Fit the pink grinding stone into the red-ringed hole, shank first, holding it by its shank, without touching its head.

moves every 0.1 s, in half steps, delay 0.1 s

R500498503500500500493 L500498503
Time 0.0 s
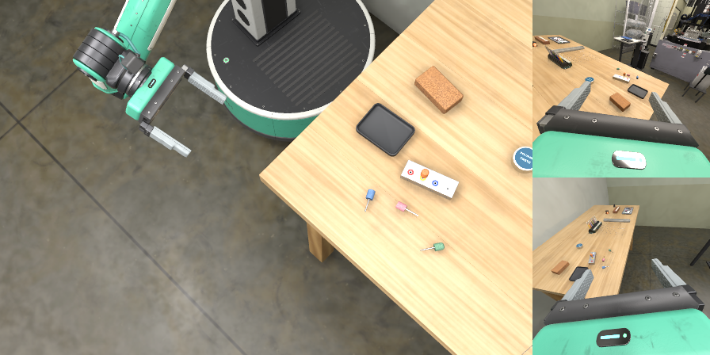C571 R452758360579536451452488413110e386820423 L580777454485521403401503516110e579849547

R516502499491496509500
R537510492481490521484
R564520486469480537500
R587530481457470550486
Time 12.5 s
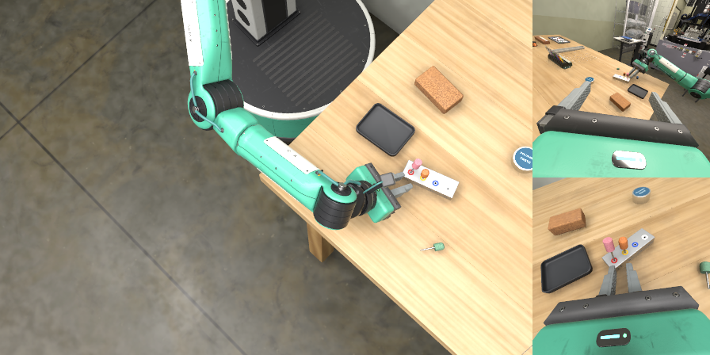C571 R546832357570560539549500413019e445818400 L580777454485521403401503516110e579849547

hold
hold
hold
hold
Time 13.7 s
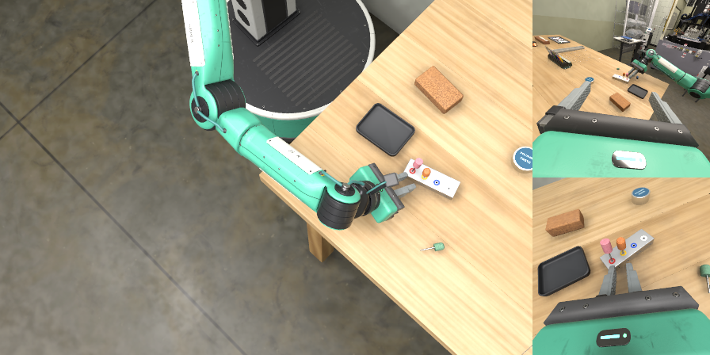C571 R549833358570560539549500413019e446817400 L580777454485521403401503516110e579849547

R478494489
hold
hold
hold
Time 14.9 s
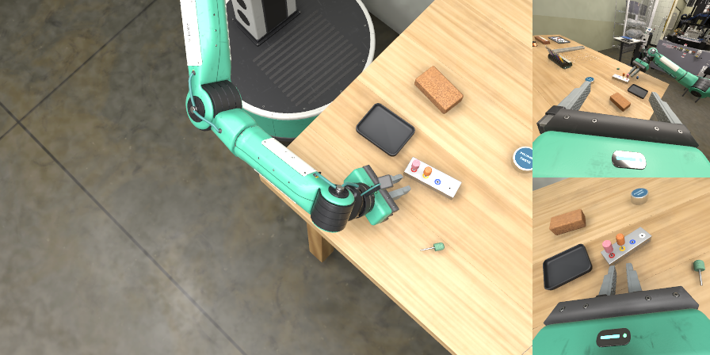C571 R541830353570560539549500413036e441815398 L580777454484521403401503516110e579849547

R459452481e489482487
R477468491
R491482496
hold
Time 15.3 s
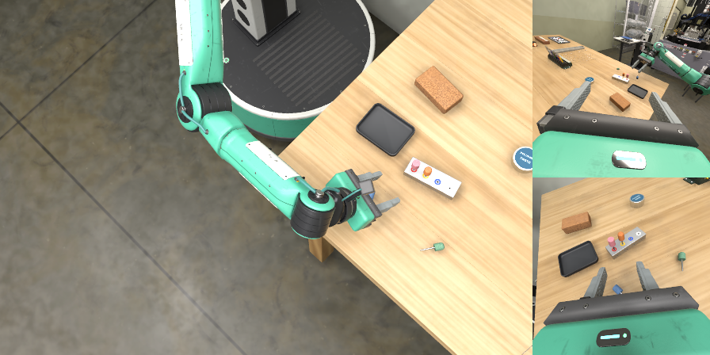C571 R534821349570560539549500413056e438812396 L580777454485521403401503516110e579849547

hold
hold
hold
hold
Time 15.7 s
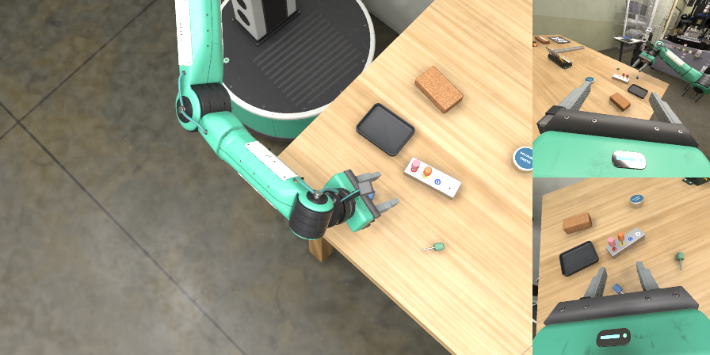C571 R534821349570560539549500413056e438812396 L580777454485521403401503516110e579849547

hold
R499498504
hold
R500498503
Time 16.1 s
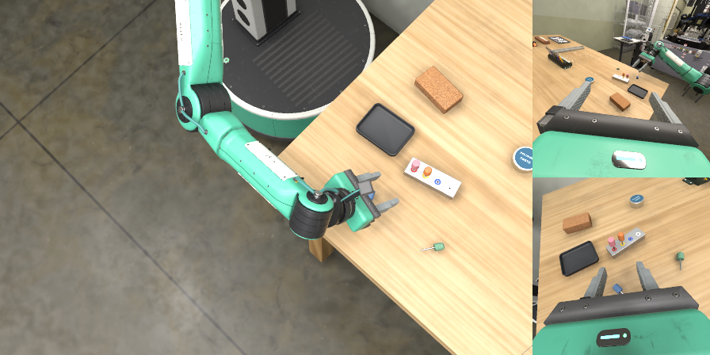C571 R534821349570560539549500413056e438812396 L580777454485521403401503516110e579849547

hold
hold
hold
hold
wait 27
done
